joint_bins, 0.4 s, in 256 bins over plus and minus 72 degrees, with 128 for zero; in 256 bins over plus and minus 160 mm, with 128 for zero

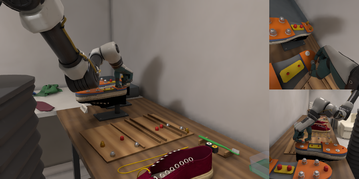R joints 35 15 68 -7 -72 33, 600 -416 154, 0 0 -100, 79 -62 0, 7, tips 17 30 104, 19 60 104, 7 44 72, -10 40 63, -21 40 58. Torso joints 419. Base. Camera -530 -368 418, 97 -10 -24, -10 -99 -1

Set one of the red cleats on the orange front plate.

129 128 130 128 125 127 44 127 117 133 125 141 134 128 128 131 128 128 131 128 128 131 128 128 128 128
